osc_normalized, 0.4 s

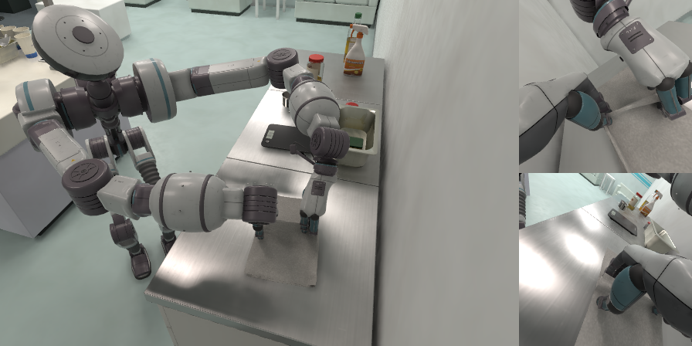R 747 310 21, -1 1 -100, -73 68 1, 37, tips 21 29 153, 30 87 155, 6 87 154. L 837 411 57, 0 0 -100, -74 67 0, 0, tips 22 -47 154, 30 -64 155, 6 -60 154. Camera 1319 -6 805, -67 36 -66, 47 88 0

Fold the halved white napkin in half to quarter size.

[0.000, 0.000, 0.000, 0.000, 0.000, 0.000, 0.48, -0.001, 0.028, -0.001, 0.000, -0.035, 0.001, 0.000, -0.034, 0.000, -0.003, -0.001, -0.001, 0.000, 0.000, 0.000, 1.00, 0.000, 0.000, 0.000, 0.000, 0.000, 0.000, 0.000, 0.000, 0.000]
